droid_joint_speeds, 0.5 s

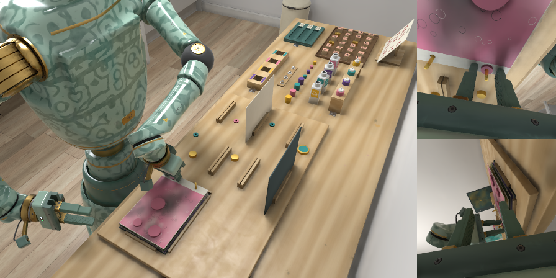R joints -49 17 25 123 141 -42 -3, 283 -321 85, 89 43 -14, -15 -1 -99, 40. L joints 81 -16 -102 70 120 -123 42, 372 -82 56, -1 35 -94, -100 0 1, 28. Torso joints 325. Base. Camera 820 -576 813, -39 61 -69, 86 52 -3

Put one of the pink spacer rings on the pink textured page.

[0.00, 0.00, 0.00, 0.00, 0.00, 0.00, 0.00, 0.64, 0.18, 0.42, 0.01, 0.58, 0.13, -0.03, 0.15, 0.74, -0.001, 0.000, 0.000, 0.000]
